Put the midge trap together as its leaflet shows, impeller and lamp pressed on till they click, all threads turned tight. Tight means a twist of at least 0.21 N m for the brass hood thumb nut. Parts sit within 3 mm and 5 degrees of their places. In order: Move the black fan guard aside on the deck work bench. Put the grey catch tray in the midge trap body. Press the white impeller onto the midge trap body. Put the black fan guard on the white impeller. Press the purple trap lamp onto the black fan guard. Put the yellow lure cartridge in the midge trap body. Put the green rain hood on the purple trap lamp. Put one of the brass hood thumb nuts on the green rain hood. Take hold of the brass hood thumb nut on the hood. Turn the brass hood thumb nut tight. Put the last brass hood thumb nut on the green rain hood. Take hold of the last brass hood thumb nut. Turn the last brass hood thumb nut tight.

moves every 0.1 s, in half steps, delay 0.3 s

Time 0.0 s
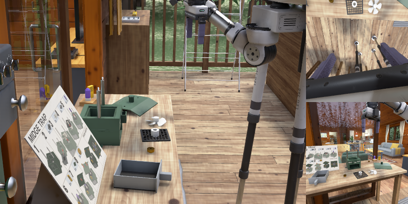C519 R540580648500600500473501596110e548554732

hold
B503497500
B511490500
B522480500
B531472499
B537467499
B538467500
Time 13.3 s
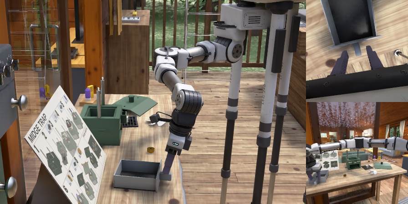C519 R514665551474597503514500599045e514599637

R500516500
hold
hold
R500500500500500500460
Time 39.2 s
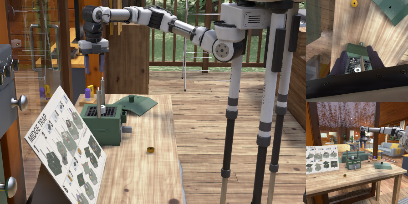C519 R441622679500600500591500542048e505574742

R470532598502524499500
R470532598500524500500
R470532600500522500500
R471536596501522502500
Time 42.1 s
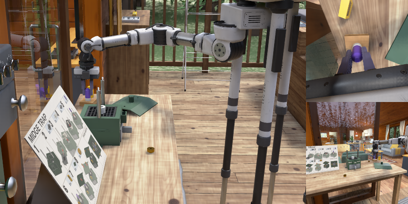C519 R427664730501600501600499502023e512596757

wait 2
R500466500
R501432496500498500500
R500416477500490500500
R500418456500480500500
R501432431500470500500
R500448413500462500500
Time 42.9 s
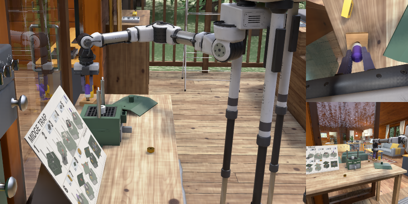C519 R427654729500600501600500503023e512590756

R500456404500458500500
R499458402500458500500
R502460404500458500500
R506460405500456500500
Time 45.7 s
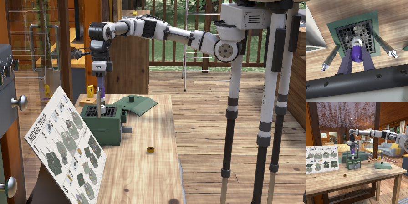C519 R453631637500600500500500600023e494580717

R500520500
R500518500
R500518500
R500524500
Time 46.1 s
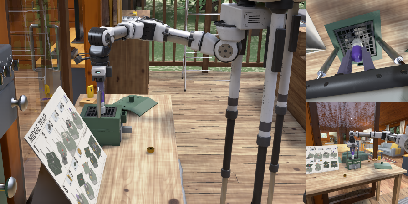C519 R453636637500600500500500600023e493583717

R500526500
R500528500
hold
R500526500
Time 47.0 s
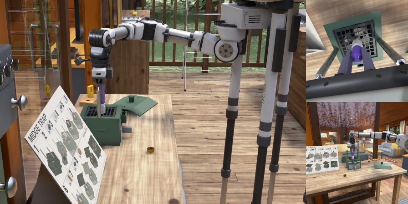C519 R453637637500600500500500600023e493583717

hold
R500500500500500500525
hold
hold
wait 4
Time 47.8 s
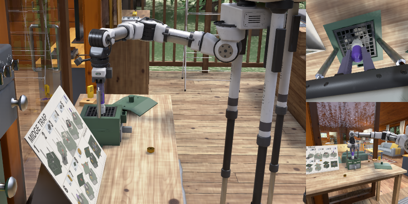C519 R453637637500600500500500600029e494583717

hold
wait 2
R500468500500500500504
R501432502
R501410510
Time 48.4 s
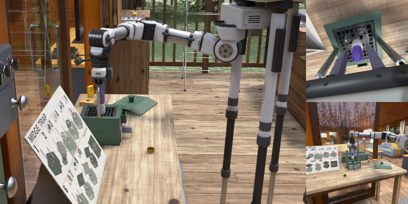C519 R453637637500600500500500600048e493583717

R496406522500502500500
R488418545500506500500
R484438567500510500500
R479470587500512500500
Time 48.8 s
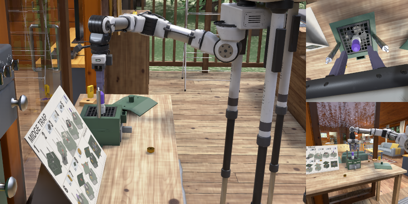C519 R453619639499600500501500600052e495574718

R477502596501514498500
R475526596501514498500
R477536594500512500500
R479540593500512500500
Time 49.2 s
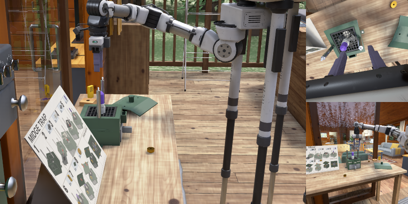C519 R449612657500600500509500600052e500571729

R476542592500514500500
R476544592500514500500
R478544591502512499500
R476542592502512499500
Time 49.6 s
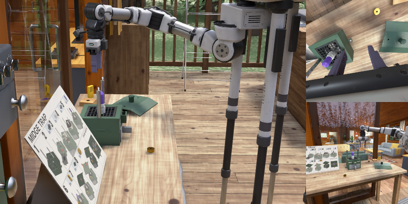C519 R444620677500600500519500598052e505576742

R476542592500512500500
R477542594501512502500
R479542593501512502500
R478542591500514500500
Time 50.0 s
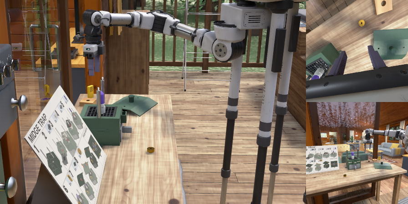C519 R439630698501600500528500596052e510581752

R476542592500514500500
R476542592500512500500
R476542592500512500500
R478542591502512499500
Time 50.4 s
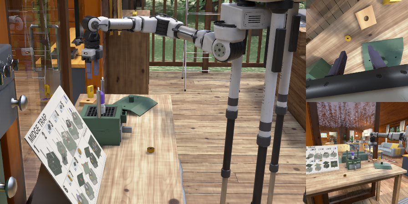C519 R434640720500600500539500592052e514586759

R480542589502512501500
R480542583501512502500
R481538574500512500500
R484538561500508500500
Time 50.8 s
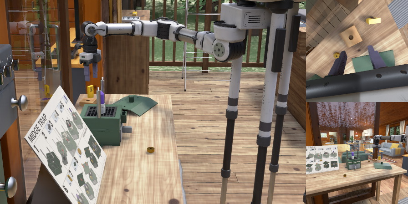C519 R430648738501600501546499589052e517591762

R488532545501506502500
R494520524
hold
hold
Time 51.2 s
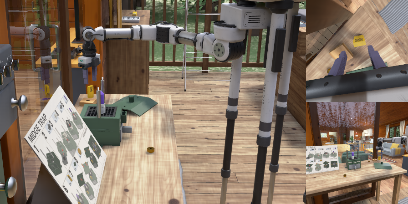C519 R427656751500600500552500586052e516595762

hold
R498516501
R498530499
R498536499
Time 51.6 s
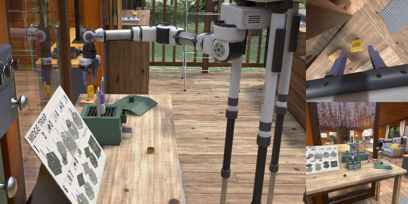C519 R426657752500600500552500585052e516596762

R500530500
R500516500
R500504500
hold
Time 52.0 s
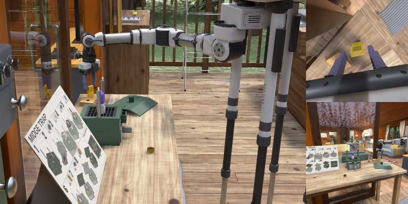C519 R426664752500600500552500585052e516599761

R500500500500502500460
R500500500500502500460
R500500500500500500460
hold
R500500500500500500460
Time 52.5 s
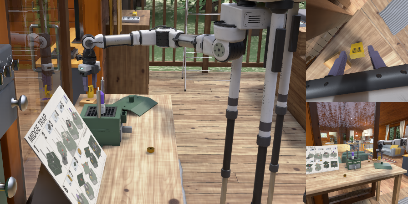C519 R426664752500600501553500585052e516599761

hold
hold
hold
hold
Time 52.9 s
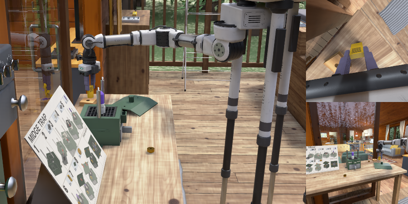C519 R426664752500600501553500585031e516599761

hold
R505470488500498500500
R511440474500496500500
R522432452500492500500
R532444429500490500500
R537456412499488498500e509484508
R541466409499488498500
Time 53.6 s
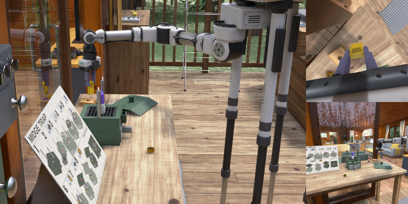C519 R429653744499600501549500587031e518594763

R542474405499488498500
R543478403499486498500
R541478403500486500500
R542478405500486500500
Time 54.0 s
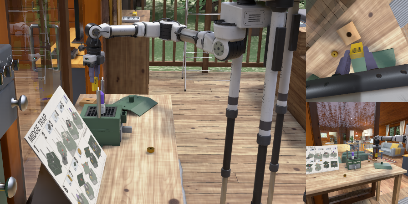C519 R437646727500600501542499591031e519591764

R542478405499486498500
R541480403499488498500
R541480403499488498500
R543480403498486501500
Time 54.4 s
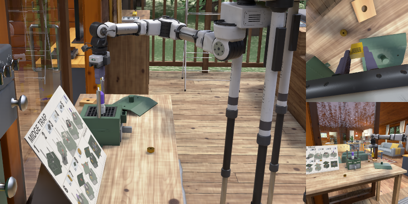C519 R446641706500600501532499595031e516587761

R542480405498486501500
R542480405499486498500
R541478403499486498500
R541478403500488500500
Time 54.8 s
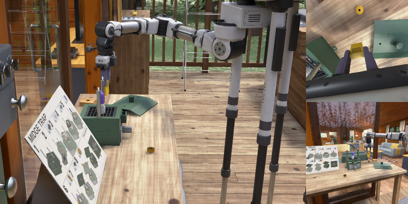C519 R455637685499600501522500597031e511584755

R544480404500488500500
R542482405500486500500
R539486410498486501500
R538492414498488499500
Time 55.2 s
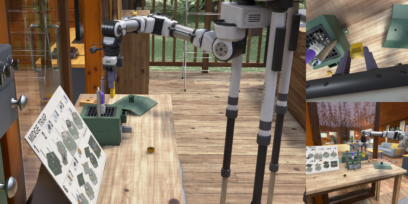C519 R464632663500600501513499599031e504581743

R534502422499490498500
R530512429500490500500
R521528450
R513538471498496501500
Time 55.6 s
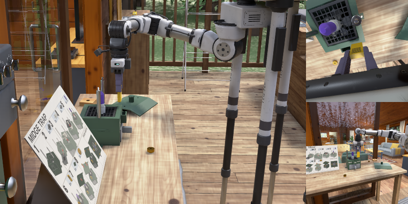C519 R472631645501600501503499600031e498579730

R505526488
R501510498
hold
hold
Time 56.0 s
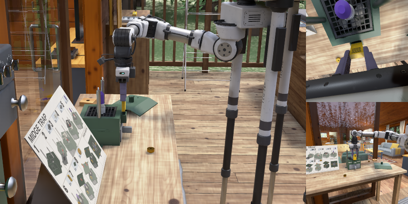C519 R475637637500600500500500600031e495582725

hold
R498504501
R498508499500498500500
R499510498
R500510500
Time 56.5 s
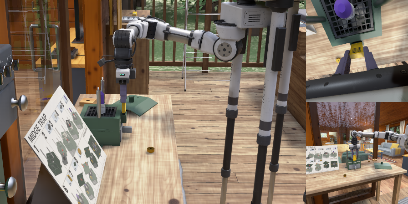C519 R475637637500600500500500600031e495582725

R500510500
R500512500
R500512500
R500512500
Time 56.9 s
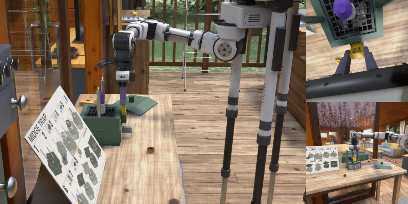C519 R475640637500600500499500600031e495583725

R500512500
R500512500
R500510500
R500510500
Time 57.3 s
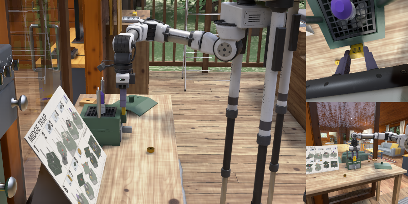C519 R475642637500600500499500600031e495585725

R500510500
R500512500
R500510500
hold
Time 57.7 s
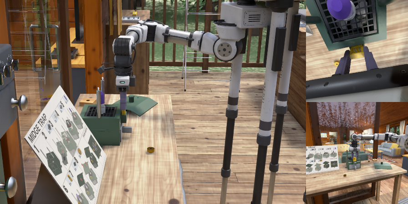C519 R475645637500600500499500600031e495586725

hold
R498502501500500500521
hold
hold
R500502500
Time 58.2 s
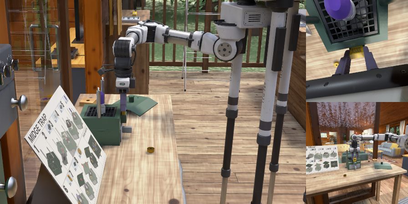C519 R475646637500600500499500600031e495586725

hold
hold
hold
hold
R501468502
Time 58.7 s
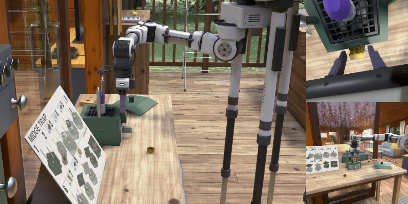C519 R475646637500600500499500600052e495587725

R501436510500502500500
R502434537500506500500
R503452568500512500500
R502484589500514500500
R503510597502516499500
